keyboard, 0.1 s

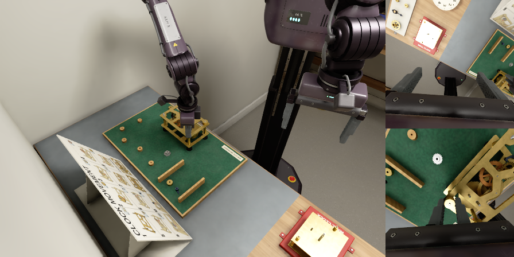R -27 695 666, 0 100 0, 1 0 100, 21. L 257 404 391, 0 100 0, -92 0 38, 110. Base. Camera 811, -1 71 70, 100 2 0

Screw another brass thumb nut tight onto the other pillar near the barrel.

R> x21
